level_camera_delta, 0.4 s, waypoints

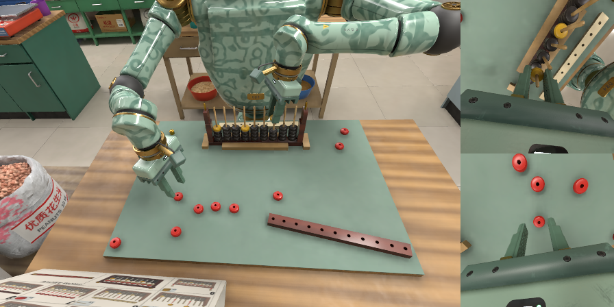R -175 494 366, 15 99 -6, -41 1 -91, 36. L 89 441 553, -17 98 -4, -26 0 96, 22. Base. Camera 563, -6 73 69, 100 8 0

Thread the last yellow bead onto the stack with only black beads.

R499500500500500499500 L500528500500500500514 B499500500
